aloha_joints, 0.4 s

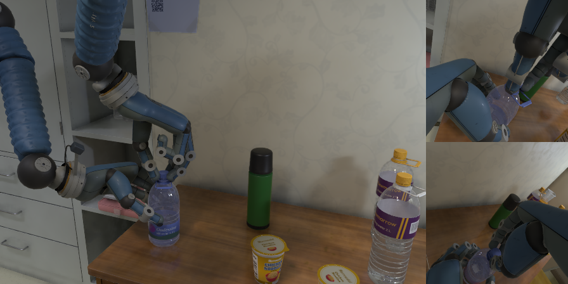R joints 126 22 36 117 67 60 -50, 654 -221 202, 1 1 -100, 85 -53 0, 14, tips 24 53 198, 42 93 200, 11 92 199, -18 69 90. L joints 95 -9 41 100 12 68 24, 650 -215 95, 37 -73 -57, -89 -45 1, 71, tips 27 -26 198, 36 -123 200, 7 -123 200, -22 -116 194. Torso joints 204. Camera 74 -879 583, 72 61 -33, 65 -76 1
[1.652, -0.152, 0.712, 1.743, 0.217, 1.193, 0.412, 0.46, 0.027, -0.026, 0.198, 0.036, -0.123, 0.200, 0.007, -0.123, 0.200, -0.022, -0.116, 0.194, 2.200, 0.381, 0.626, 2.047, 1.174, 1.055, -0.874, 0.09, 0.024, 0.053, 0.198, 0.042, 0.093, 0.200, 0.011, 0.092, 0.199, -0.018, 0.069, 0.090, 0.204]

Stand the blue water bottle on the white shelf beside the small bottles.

[1.648, -0.156, 0.711, 1.741, 0.216, 1.203, 0.412, 0.36, 0.025, -0.047, 0.195, 0.037, -0.112, 0.198, 0.008, -0.114, 0.198, -0.022, -0.115, 0.194, 2.054, 0.182, 0.733, 1.640, 1.816, 1.469, -0.408, 0.00, 0.031, 0.085, 0.187, 0.039, 0.078, 0.194, 0.010, 0.078, 0.193, -0.018, 0.068, 0.090, 0.204]
